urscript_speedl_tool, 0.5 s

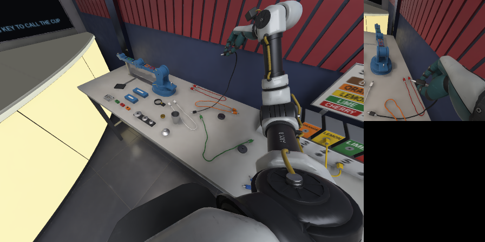R 221 226 627, -33 93 19, -20 -27 94, 4, tips 16 32 124, 18 57 125, 7 45 62, -10 43 55, -22 42 51. Base. Head -25 48. Camera 600, 1 76 64, 100 -1 0

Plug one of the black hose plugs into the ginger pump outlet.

speedl(in_tool([-0.010, 0.019, -0.180, -0.36, -0.11, 0.06]), a=5)
rq_move(255)
set_thumb([0.000, 0.000, 0.000])
set_index([0.000, 0.000, 0.000])
set_middle([0.000, 0.000, 0.000])
set_ring([0.000, 0.000, 0.000])
set_little([0.000, 0.000, 0.000])
set_base([0.000, 0.000, 0.000])
set_head([0.00, 0.00])
